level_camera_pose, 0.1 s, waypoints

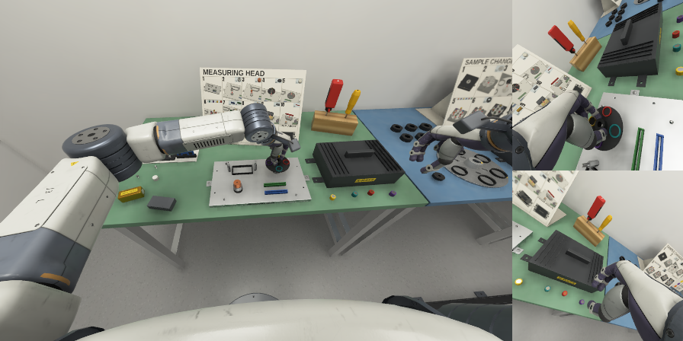R 426 319 302, 0 100 0, 13 0 99, 26, tips 15 26 124, 23 67 125, 6 67 125, -10 40 66, -21 39 60. L 78 432 425, 0 100 0, -65 0 -76, 9, tips 15 -30 124, 16 -62 125, 6 -45 63, -10 -43 56, -22 -42 51. Base. Head -5 49. Camera 509, 0 76 66, 100 0 0
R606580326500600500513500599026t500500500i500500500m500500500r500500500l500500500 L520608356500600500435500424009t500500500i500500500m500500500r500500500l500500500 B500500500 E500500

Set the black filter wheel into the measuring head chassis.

R606580325500600500513500599026 L519609356500600500435501424000t501489497i501510496l501501501
